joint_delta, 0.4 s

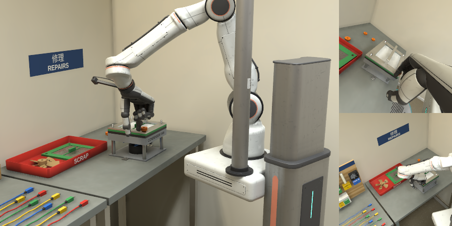R joints -48 10 117 -61 88 104, 438 221 149, 0 0 -100, 40 -92 0, 35, tips 21 25 177, 22 102 178, 9 62 105, -14 57 94, -30 55 84. Torso joints 539. Base. Camera -953 1188 605, 75 -62 -23, -64 -77 0

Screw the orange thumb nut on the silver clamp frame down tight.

R526510485496486485502t499500500i499505500m500500500r500500500l500500500 B500500500
